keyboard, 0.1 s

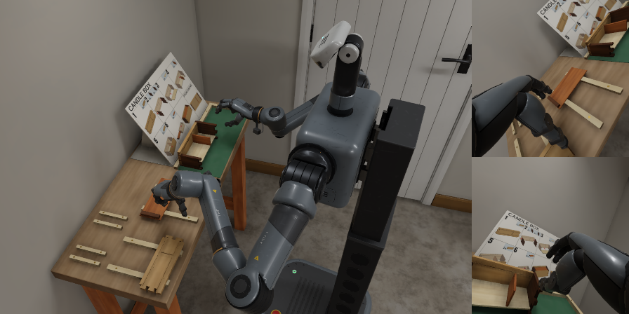R -81 1006 1267, -71 67 23, -52 -72 46, 44, tips 17 17 124, 26 77 124, 6 77 124, -13 40 66. L -242 1030 847, -3 100 3, 78 4 -63, 92, tips 16 8 123, 29 -101 125, 6 -101 125, -13 -40 67. Base. Camera 1162, -2 70 72, 100 3 0

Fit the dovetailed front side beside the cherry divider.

R> a1 r4 s2 i2 q2 l1 x1 L> a4 f1 s24 q4 x1
